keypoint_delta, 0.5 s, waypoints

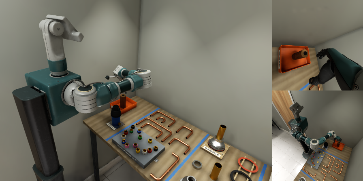R -50 644 1232, 31 95 -1, 1 0 100, 80, tips 15 -1 124, 24 94 126, 6 95 126, -10 40 66, -21 39 59. Base. Camera 1711, 2 47 88, 100 -5 0

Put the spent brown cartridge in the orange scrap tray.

R505492488500499499500500499t500501500i500500500m500500500r500500499l500500500 B500500501
